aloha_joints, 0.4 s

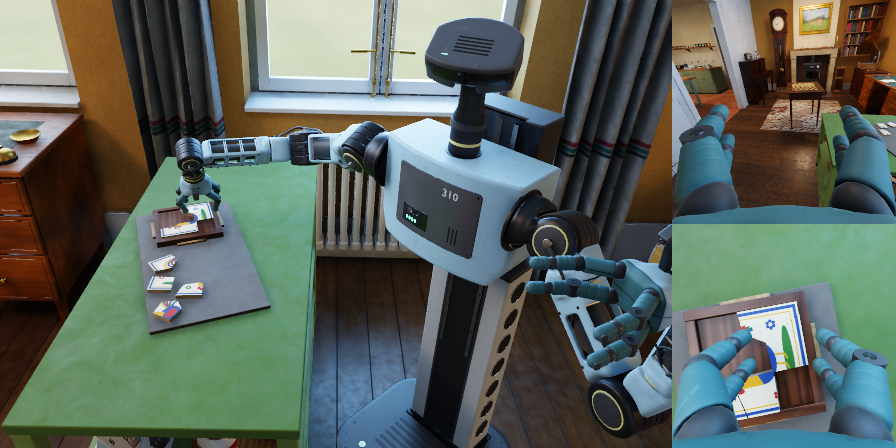R joints -29 65 39 81 -138 96 6, 256 -719 842, -23 -36 -90, -85 53 1, 66, tips 19 -41 131, 19 41 131, -19 41 131, -19 -41 131. L joints 16 41 62 130 -80 92 -100, 361 371 1242, 85 -52 -7, -52 -85 -7, 112, tips 19 66 131, 19 -66 131, -19 -66 131, -19 66 131. Torso joints 649. Base. Camera 872 533 1644, -57 -62 -54, -75 67 2
[0.283, 0.716, 1.080, 2.275, -1.393, 1.610, -1.752, 1.00, 0.019, 0.066, 0.131, 0.019, -0.066, 0.131, -0.019, -0.066, 0.131, -0.019, 0.066, 0.131, -0.510, 1.128, 0.673, 1.414, -2.412, 1.682, 0.101, 0.59, 0.019, -0.041, 0.131, 0.019, 0.041, 0.131, -0.019, 0.041, 0.131, -0.019, -0.041, 0.131, 0.649, 0.000, 0.000, 0.000]

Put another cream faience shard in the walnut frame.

[0.285, 0.719, 1.080, 2.274, -1.392, 1.610, -1.750, 1.00, 0.019, 0.066, 0.131, 0.019, -0.066, 0.131, -0.019, -0.066, 0.131, -0.019, 0.066, 0.131, -0.212, 1.326, 0.208, 1.499, -2.189, 1.775, 0.515, 0.59, 0.019, -0.041, 0.131, 0.019, 0.042, 0.131, -0.019, 0.042, 0.131, -0.019, -0.042, 0.131, 0.648, 0.000, 0.000, 0.000]
